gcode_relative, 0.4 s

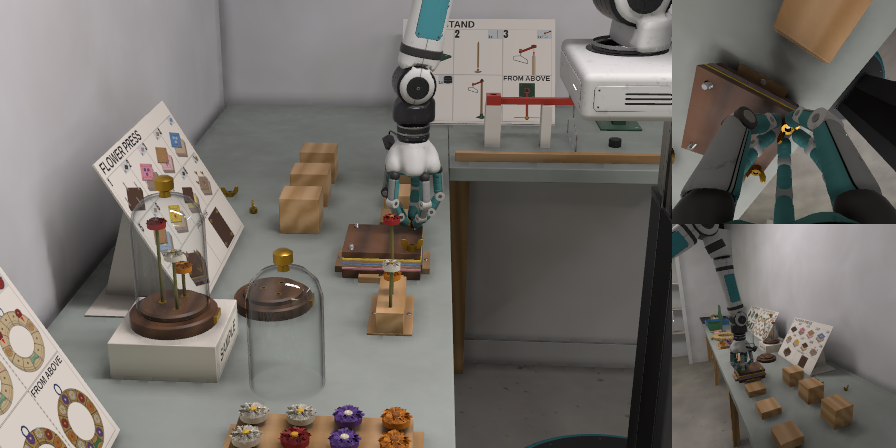R 443 86 77, 0 0 -100, -90 43 0, 22, tips 0 -19 146, 18 -8 147, 11 15 146, -11 16 147, -19 -5 147. Base. Camera 409 1856 730, 9 -93 -35, -100 -9 -1

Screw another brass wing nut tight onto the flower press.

G91 G1 X-1.2 Y-4.6 Z-0.8 A0.1 B0.1 C-45.5 S22.1
M100 (index) 0.9 1.0 0.7
M100 (little) -0.2 -1.2 0.0
